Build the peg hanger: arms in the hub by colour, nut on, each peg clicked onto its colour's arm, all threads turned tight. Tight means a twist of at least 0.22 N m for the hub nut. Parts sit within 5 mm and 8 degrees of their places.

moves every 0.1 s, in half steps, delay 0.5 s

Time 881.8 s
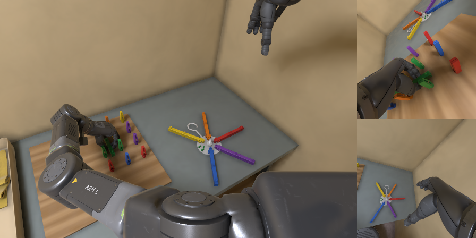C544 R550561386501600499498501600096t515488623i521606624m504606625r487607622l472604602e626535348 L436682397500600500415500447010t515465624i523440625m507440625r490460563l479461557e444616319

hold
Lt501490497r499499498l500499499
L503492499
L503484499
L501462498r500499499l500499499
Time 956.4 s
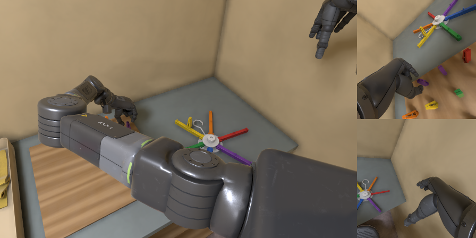C544 R586561384500600499533501594096t515488623i521606624m504606625r487607622l472604602e644535321 L452671421500600500415500448014t515474624i515433626m507457574r490460566l478461559e440591341

Lt500496500i501506500
L501496498t500498499i500502499
Lt501494498i501506497m500500499r500500499
Lt501490497i502510496m500500497r500500497l501500497
Lt501488496i502511496
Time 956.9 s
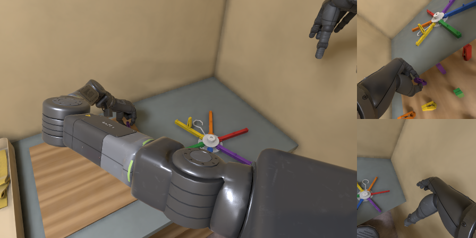C544 R586561384500600499533501594096t515488623i521606624m504606625r487607622l472604602e644535321 L452674421500600500415500448005t515469624i516440626m507457574r490460566l478461559e440593342

Lm500500497r500500497
L504486497t501489497m500500497r500500497l501499497
L506474496500502500500m500500497
L519462493500506500500m500500497r500500497
L539460488500512500500m500500497r500500497l500500498
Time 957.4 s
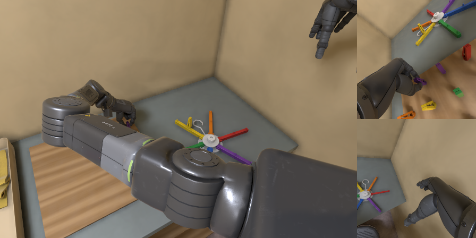C544 R586561384500600499533501594096t515488623i521606624m504606625r487607622l472604602e644535321 L452674421500600500415500448002t515467624i516443625m507457573r490460565l479461559e440593342

L577472479500522500500
L608486469500530500500m500500497r500499497l500500498
L640496462500540500500
L652496459500544500500
L662496457500548500500m500499498r499499499l500499499
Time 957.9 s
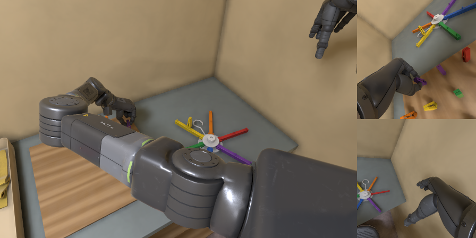C544 R586561384500600499533501594096t515488623i521606624m504606625r487607622l472604602e644535321 L453670420500600500414500449001t515467624i517444625m507457568r490460560l479460554e439591341

L663498456498548499500e531508546
L665498455498548499500
L665496456498548499500m500499499r500498499l500499500
L661498455500546500500
L663496456500546500500e574520573
